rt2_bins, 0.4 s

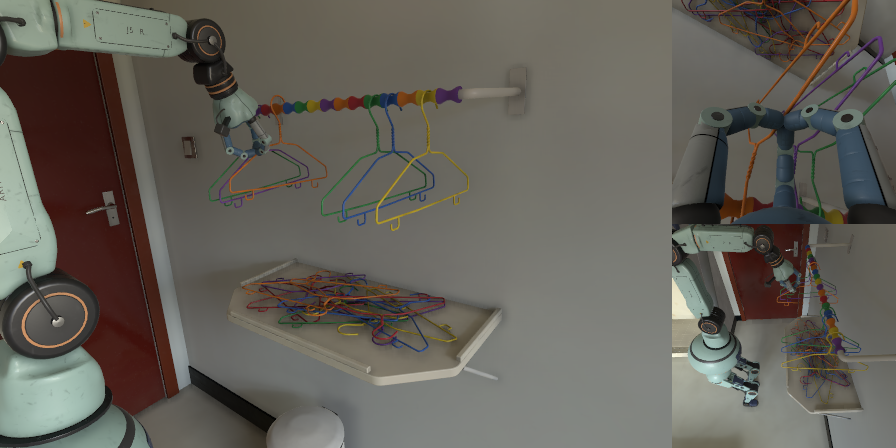R 419 5 407, 48 7 -87, -2 100 7, 1, tips 0 -9 133, 5 5 134, -7 6 133. Base. Camera -181 -710 490, 74 62 -27, 63 -78 -7

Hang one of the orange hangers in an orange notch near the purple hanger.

0 133 128 113 128 128 128 255 128 128 128 128 128 128 128 128 128 128 128 128
